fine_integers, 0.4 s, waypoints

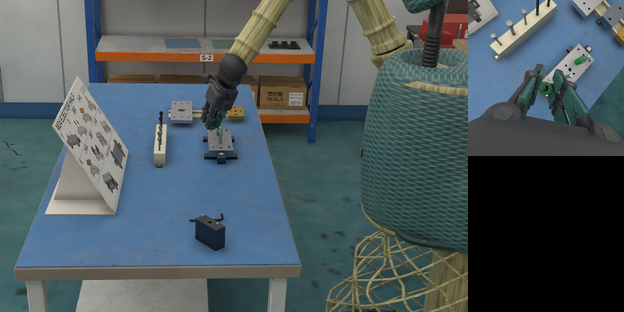R 672 -135 149, 34 -36 -87, -74 -68 0, 20. Base. Camera 320 1801 922, 13 -90 -42, -99 -16 3
67166,-13464,14862,26132,-11479,6923,2004,0,0,0

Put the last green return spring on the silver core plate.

64916,-18458,14475,24962,-13180,6632,39,-3,0,-1
